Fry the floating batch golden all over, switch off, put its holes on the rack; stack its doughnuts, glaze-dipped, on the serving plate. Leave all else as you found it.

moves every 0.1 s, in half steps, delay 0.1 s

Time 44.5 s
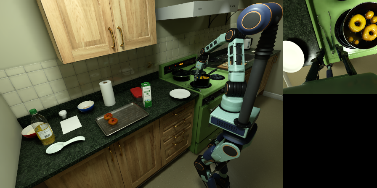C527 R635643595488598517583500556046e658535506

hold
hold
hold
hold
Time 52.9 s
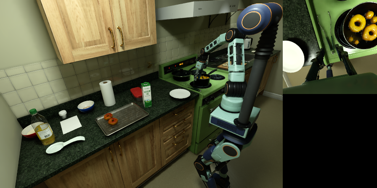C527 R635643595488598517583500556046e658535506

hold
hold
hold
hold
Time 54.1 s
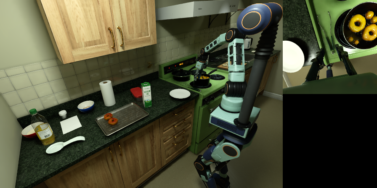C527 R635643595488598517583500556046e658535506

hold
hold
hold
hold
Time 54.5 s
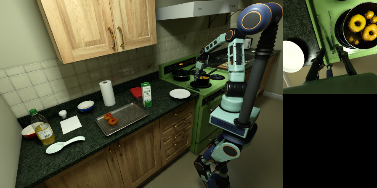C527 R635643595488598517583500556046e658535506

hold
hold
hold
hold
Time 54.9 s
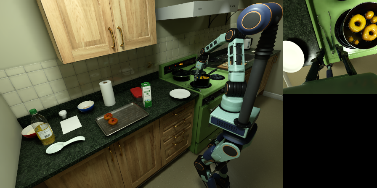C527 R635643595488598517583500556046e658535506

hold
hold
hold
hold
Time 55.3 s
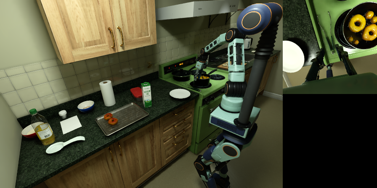C527 R635643595488598517583500556046e658535506

hold
hold
hold
hold
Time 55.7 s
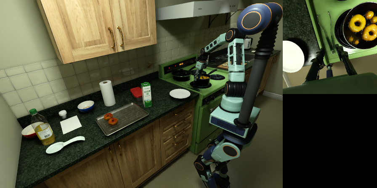C527 R635643595488598517583500556046e658535506

hold
hold
hold
hold
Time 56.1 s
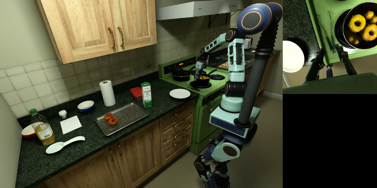C527 R635643595488598517583500556046e658535506

hold
hold
hold
hold
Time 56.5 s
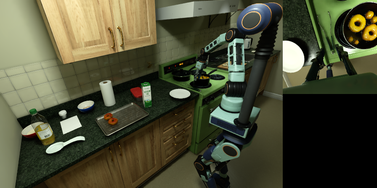C527 R635643595488598517583500556046e658535506

hold
hold
hold
hold
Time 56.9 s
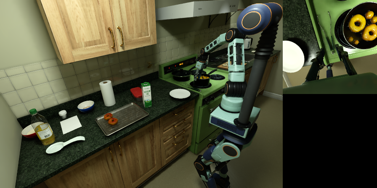C527 R635643595488598517583500556046e658535506

hold
hold
hold
hold
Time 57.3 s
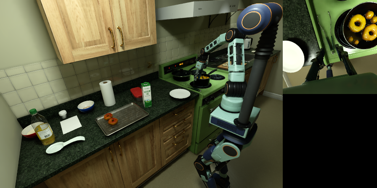C527 R635643595488598517583500556046e658535506

hold
hold
hold
hold
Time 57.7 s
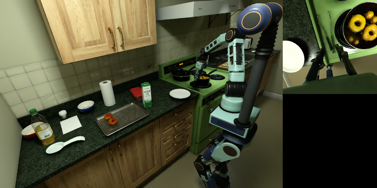C527 R635643595488598517583500556046e658535506

hold
hold
hold
hold
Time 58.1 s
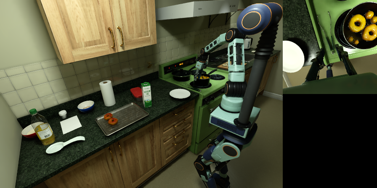C527 R635643595488598517583500556046e658535506

hold
hold
hold
hold
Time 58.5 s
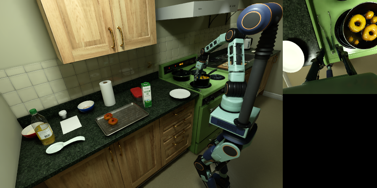C527 R635643595488598517583500556046e658535506

hold
hold
hold
hold
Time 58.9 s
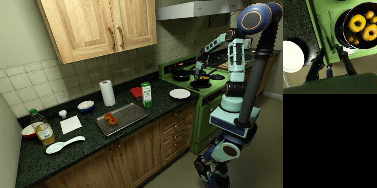C527 R635643595488598517583500556046e658535506

hold
hold
hold
hold
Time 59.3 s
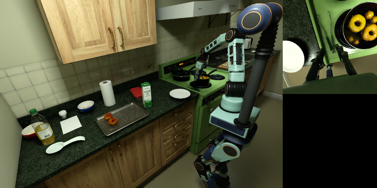C527 R635643595488598517583500556046e658535506

hold
hold
hold
hold
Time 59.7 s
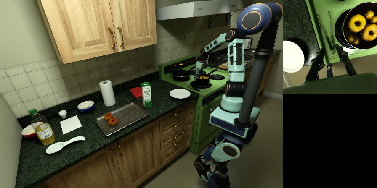C527 R635643595488598517583500556046e658535506

hold
hold
hold
hold
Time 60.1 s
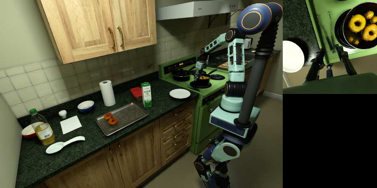C527 R635643595488598517583500556046e658535506

hold
hold
hold
hold
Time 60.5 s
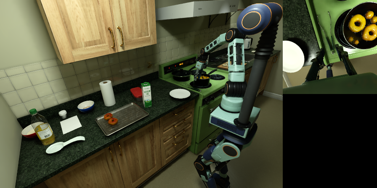C527 R635643595488598517583500556046e658535506

hold
hold
hold
hold
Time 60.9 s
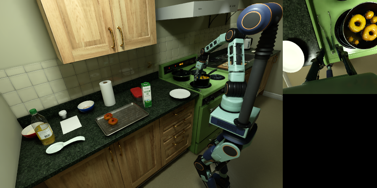C527 R635643595488598517583500556046e658535506

hold
hold
hold
hold
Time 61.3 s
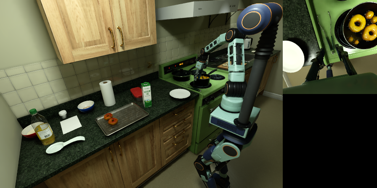C527 R635643595488598517583500556046e658535506

hold
hold
hold
hold
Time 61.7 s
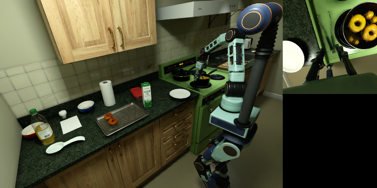C527 R635643595488598517583500556046e658535506

hold
hold
hold
hold
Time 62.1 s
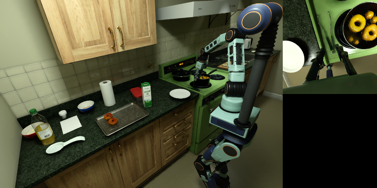C527 R635643595488598517583500556046e658535506

hold
hold
hold
hold
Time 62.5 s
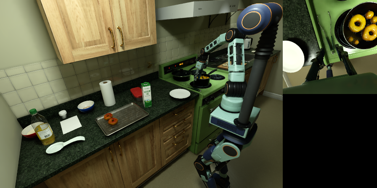C527 R635643595488598517583500556046e658535506

hold
hold
hold
hold
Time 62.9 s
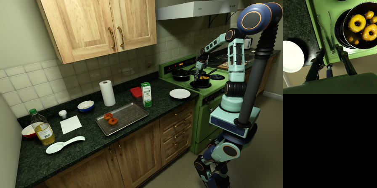C527 R635643595488598517583500556046e658535506

hold
hold
hold
hold
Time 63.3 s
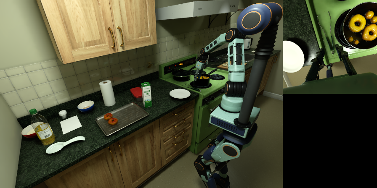C527 R635643595488598517583500556046e658535506

hold
hold
hold
hold
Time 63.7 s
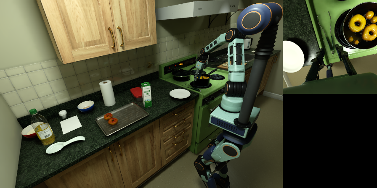C527 R635643595488598517583500556046e658535506

hold
hold
hold
hold
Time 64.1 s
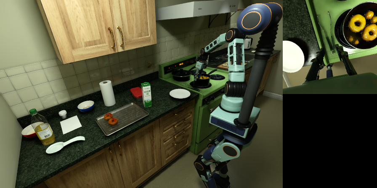C527 R635643595488598517583500556046e658535506

hold
hold
hold
hold
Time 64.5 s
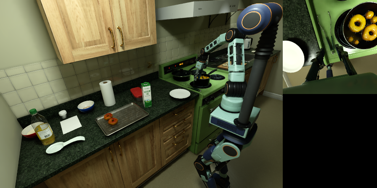C527 R635643595488598517583500556046e658535506

hold
hold
hold
hold
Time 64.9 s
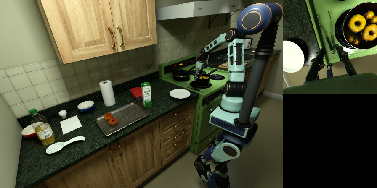C527 R635643595488598517583500556046e658535506

hold
hold
hold
hold
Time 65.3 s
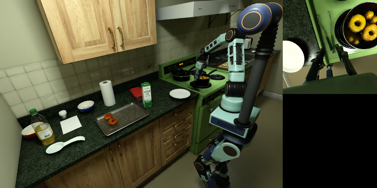C527 R635643595488598517583500556046e658535506

hold
hold
hold
hold
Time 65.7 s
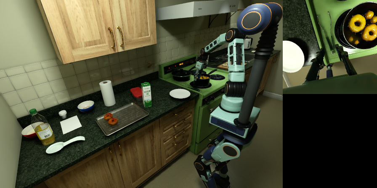C527 R635643595488598517583500556046e658535506

hold
hold
hold
hold
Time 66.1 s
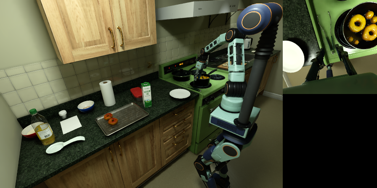C527 R635643595488598517583500556046e658535506

hold
hold
hold
hold
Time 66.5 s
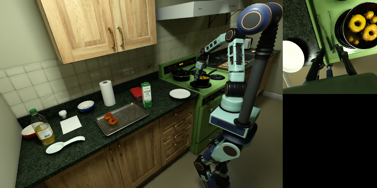C527 R635643595488598517583500556046e658535506

hold
hold
hold
hold
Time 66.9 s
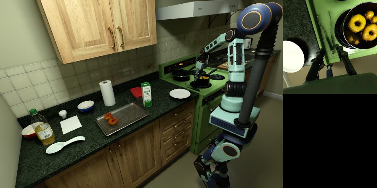C527 R635643595488598517583500556046e658535506

hold
hold
hold
hold
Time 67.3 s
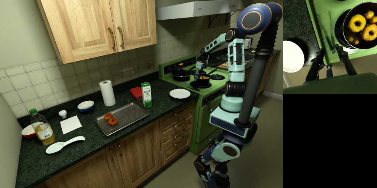C527 R635643595488598517583500556046e658535506

hold
hold
hold
hold
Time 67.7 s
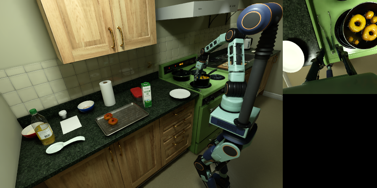C527 R635643595488598517583500556046e658535506

hold
hold
hold
hold
